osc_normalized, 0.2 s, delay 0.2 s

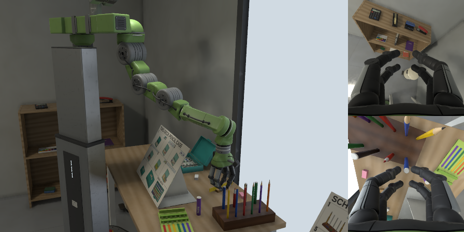R 50 -746 900, 0 0 -100, -96 28 0, 20, tips 19 -17 146, 18 18 146, -18 14 146, -18 -14 146. L 379 619 1323, 42 61 -67, 90 -35 25, 25, tips 18 21 147, 18 -20 147, -18 -20 147, -18 20 147. Base. Camera -998 -1326 1489, 76 60 -24, 62 -78 0

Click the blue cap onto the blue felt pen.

[-0.004, -0.001, 0.039, 0.000, 0.000, 0.000, 0.76, 0.000, 0.032, 0.000, 0.000, -0.024, 0.000, 0.000, -0.031, 0.000, 0.000, 0.032, 0.000, 0.000, 0.000, 0.000, 0.000, 0.000, 0.000, 0.60, 0.000, 0.000, 0.000, 0.000, 0.000, 0.000, 0.000, 0.000, 0.000, 0.000, 0.000, 0.000, 0.000, 0.000, 0.000]
